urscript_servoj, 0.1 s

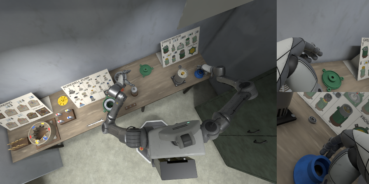R joints 72 69 -125 76 23 18 69, 661 -458 53, 0 0 -100, 80 60 0, 69, tips 12 9 134, 26 94 136, 7 95 135, -11 44 71. L joints 10 36 1 139 47 -77 71, 555 240 291, 19 -74 -64, -97 -26 1, 104, tips 8 15 130, 25 -117 132, 7 -117 133, -12 -118 128. Torso joints 812. Base. Camera 97 202 1436, 28 -1 -96, -7 -100 -1
servoj([1.2538, 1.2109, -2.1818, 1.3305, 0.3954, 0.3097, 1.2009]) # right
rq_move(85) # right
set_thumb([0.012, 0.009, 0.134]) # right
set_index([0.026, 0.094, 0.136]) # right
set_middle([0.007, 0.095, 0.135]) # right
set_ring([-0.011, 0.044, 0.071]) # right
servoj([0.1711, 0.6280, 0.0205, 2.4203, 0.8147, -1.3437, 1.2348]) # left
rq_move(0) # left
set_thumb([0.008, 0.015, 0.130]) # left
set_index([0.025, -0.117, 0.132]) # left
set_middle([0.007, -0.117, 0.133]) # left
set_ring([-0.012, -0.118, 0.128]) # left
set_torso([0.812])
set_base([0.000, 0.000, 0.0000])

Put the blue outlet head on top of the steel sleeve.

servoj([1.2535, 1.2133, -2.1794, 1.3336, 0.3946, 0.3071, 1.1990]) # right
rq_move(75) # right
set_thumb([0.011, 0.006, 0.134]) # right
set_index([0.026, 0.096, 0.136]) # right
set_index([0.025, -0.118, 0.132]) # left
set_ring([-0.012, -0.117, 0.129]) # left
